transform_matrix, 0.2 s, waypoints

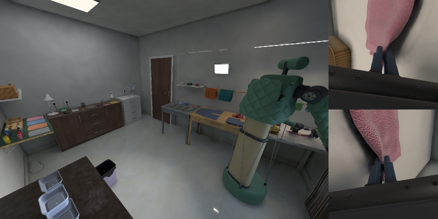R 794 -177 44, 58 39 -72, 62 37 70, 7. L 710 -37 43, 61 32 -72, -62 -36 -69, 6. Base. Camera -1520 -713 887, 32 88 -34, 94 -34 0
right matrix: -0.533 0.617 0.580 0.794 0.846 0.367 0.387 -0.177 0.026 0.696 -0.717 0.044; gripper: 0.007
left matrix: 0.487 -0.622 0.613 0.710 -0.873 -0.364 0.324 -0.037 0.021 -0.694 -0.720 0.043; gripper: 0.006
base: 0.000 0.000 0.000

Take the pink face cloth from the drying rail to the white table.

right matrix: -0.534 0.588 0.607 0.779 0.845 0.352 0.403 -0.185 0.023 0.728 -0.685 0.036; gripper: 0.008
left matrix: 0.487 -0.593 0.641 0.695 -0.873 -0.349 0.340 -0.045 0.022 -0.726 -0.688 0.036
